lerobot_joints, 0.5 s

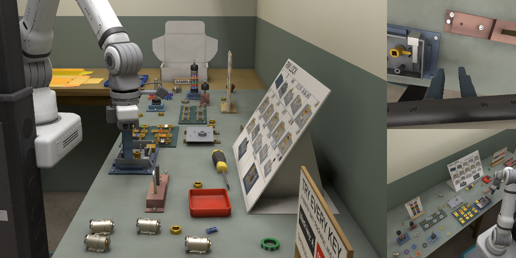R joints 130 29 107 0 43 -61, -269 -390 74, 0 0 -100, -94 -35 0, 23. Torso joints 438. Base. Camera -1295 -669 452, 95 11 -29, 12 -99 0
{"j1.pos": 130.2, "j2.pos": 29.1, "j3.pos": 107.4, "j4.pos": 0.1, "j5.pos": 43.5, "j6.pos": -61.0, "grip.pos": 21, "t1.pos": 438.4, "forward.pos": 0.0, "left.pos": 0.0, "turn_left.pos": 0.0}

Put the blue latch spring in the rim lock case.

{"j1.pos": 130.3, "j2.pos": 29.1, "j3.pos": 107.4, "j4.pos": 0.1, "j5.pos": 43.5, "j6.pos": -61.1, "grip.pos": 21, "t1.pos": 438.4, "forward.pos": -97.0, "left.pos": 0.5, "turn_left.pos": 5.4}
